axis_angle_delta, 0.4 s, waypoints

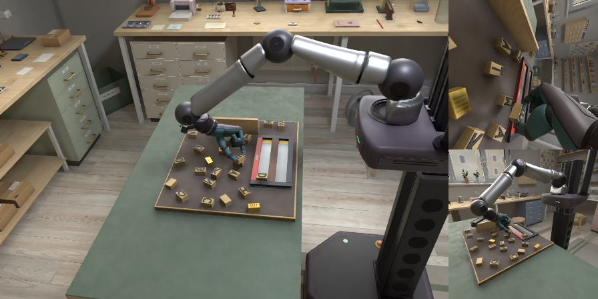R 524 8 80, -51 38 -77, -54 -84 -6, 19, tips 15 23 124, 16 69 125, 7 44 63, -10 41 57, -22 41 51. Base. Camera 336 1000 901, 18 -77 -62, -98 -18 -7

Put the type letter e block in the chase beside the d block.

position: -6.6 1.8 0.2; rotation: 0.06 -0.05 -1.00 42.8; gripper: 0.4; thumb: 0.1 1.4 -0.3; index: 0.1 -1.2 -0.3; middle: 0.0 0.0 0.0; ring: -0.1 0.1 -0.1; little: 0.0 0.0 0.0
base: 0.0 0.0 0.0
